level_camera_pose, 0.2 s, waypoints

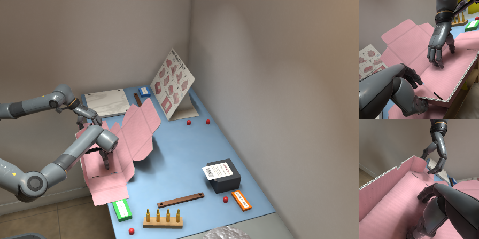R -290 1181 1243, 2 100 1, -26 -1 97, 79, tips 15 -1 124, 28 94 125, 6 93 124, -17 96 121. L -386 1141 1395, 7 99 -12, -100 7 3, 40, tips 17 -18 123, 26 -74 124, 6 -75 124, -15 -74 121. Base. Camera 2059, 2 60 80, 100 -4 0
R428795561502600501474499597079t500500500i500500500m500500500r500500500 L404785599507599488400507503040t500500500i500500500m500500500r500500500 B500500500

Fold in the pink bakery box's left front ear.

R428799560501600500474501597081t501498500i500501500m500501501 L409785594500596474400501506041t500499500i500498500m500500501r500498500
